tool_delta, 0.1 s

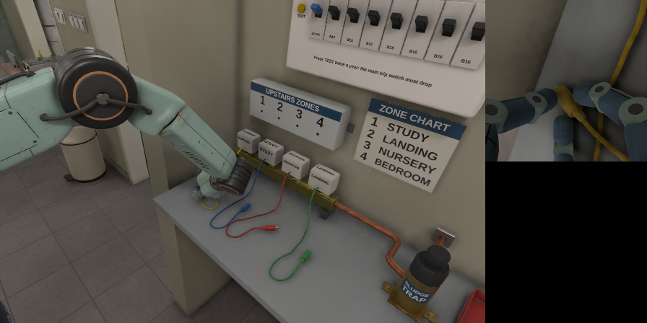R -108 566 694, -41 64 65, 35 77 -53, 19, tips 0 -17 147, 17 6 148, -16 6 147. Camera 584, 2 56 83, 100 -3 0

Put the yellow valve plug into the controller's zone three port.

R499501503500500500481t500500500i489499496m510498497
